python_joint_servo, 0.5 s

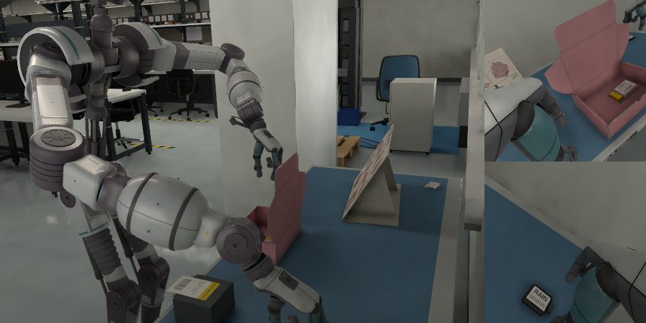R joints 74 44 -82 57 65 -34 22, 875 -441 63, 0 -1 -100, 100 0 0, 43, tips 21 14 153, 21 102 155, 9 54 93. L joints 80 74 -100 127 37 -38 66, 518 242 164, -5 -20 -98, -97 23 0, 24, tips 22 -27 153, 22 -88 155, 9 -54 93. Torso joints 547. Base. Camera 1150 -1190 714, -43 85 -30, 90 44 -6
right.servo_j([1.291, 0.771, -1.425, 0.990, 1.139, -0.600, 0.381])
right.gripper.move(0.043)
right.move_thumb(0.021, 0.014, 0.153)
right.move_index(0.021, 0.102, 0.155)
right.move_middle(0.009, 0.054, 0.093)
left.servo_j([1.397, 1.291, -1.740, 2.210, 0.647, -0.669, 1.149])
left.gripper.move(0.024)
left.move_thumb(0.022, -0.027, 0.153)
left.move_index(0.022, -0.088, 0.155)
left.move_middle(0.009, -0.054, 0.093)
torso.move(0.547)
base.move(0.000, 0.000, 0.000)

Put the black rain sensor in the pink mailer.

right.servo_j([1.250, 0.744, -1.426, 1.026, 0.931, -0.623, 0.661])
right.move_thumb(0.021, 0.015, 0.153)
left.gripper.move(0.023)
left.move_thumb(0.022, -0.028, 0.153)
left.move_middle(0.009, -0.054, 0.094)
